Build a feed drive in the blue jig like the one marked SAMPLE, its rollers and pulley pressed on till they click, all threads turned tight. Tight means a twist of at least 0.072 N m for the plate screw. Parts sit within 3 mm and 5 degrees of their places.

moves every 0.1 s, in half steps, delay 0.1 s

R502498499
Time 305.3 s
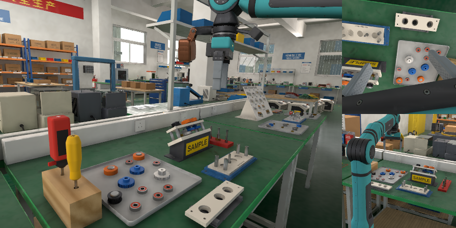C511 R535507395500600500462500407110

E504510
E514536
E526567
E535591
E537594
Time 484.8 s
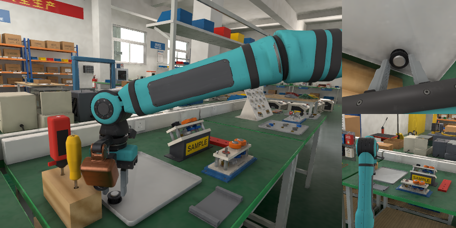C511 R465578371500600500599500489037

R502498502500500500463
hold
hold
hold
R502494500
R502474500
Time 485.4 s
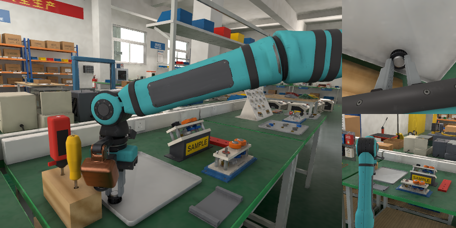C511 R465578371500600500599500489022

R502446500
R502412500
R502390500
R502376500
R504378502
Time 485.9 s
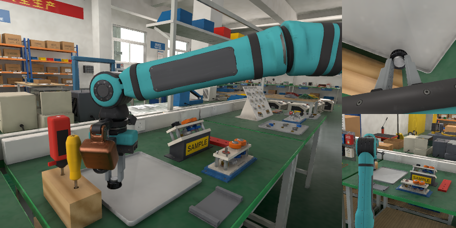C511 R465559371500600500599500489022

R517400508500502500500
R534428520500506500500
R562460537500514500500
R587480552500518500500
R604492559500520500500
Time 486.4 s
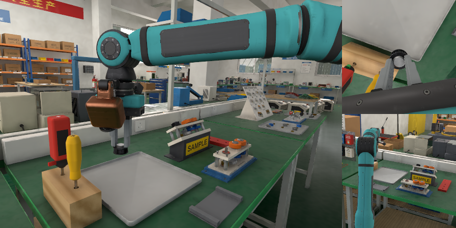C511 R475544377500600500598500482022

R611498563500522500500
R612500564500524500500
R611502563500524498500
R610502563501522498500
R610504562502522499500
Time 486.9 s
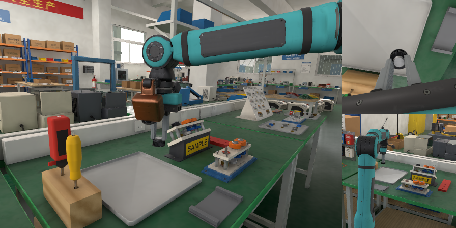C511 R498544390500600499594500466022

R609506563502522499500
R611508562500522500500
R611508563501522497500
R610510563502522499500
R610510563502522499500
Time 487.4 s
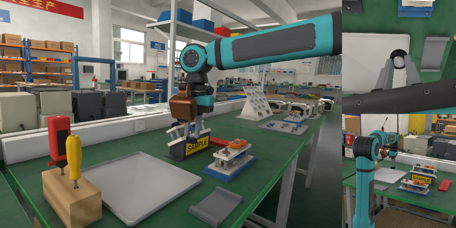C511 R525547406500600500586500449022

R610512563502522499500
R606516560502522499500
R601520557502522499500
R578518544502516499500
R554514531502512499500
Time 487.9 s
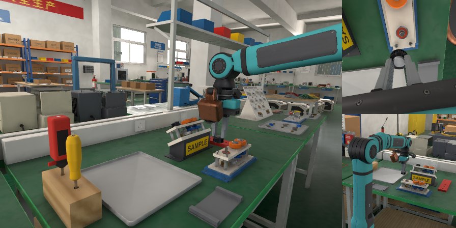C511 R549551420499600500576500435022

R527508516
hold
hold
hold
hold
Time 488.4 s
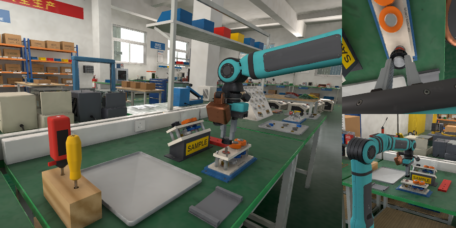C511 R552552422500600500574500433022

hold
hold
R502498496
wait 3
R501510499
R501520499
R501524499
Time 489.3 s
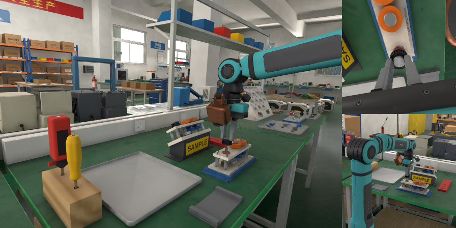C511 R552554422500600500574500433022

R500518497
R500518497
R500520497
R501522499
R501522499
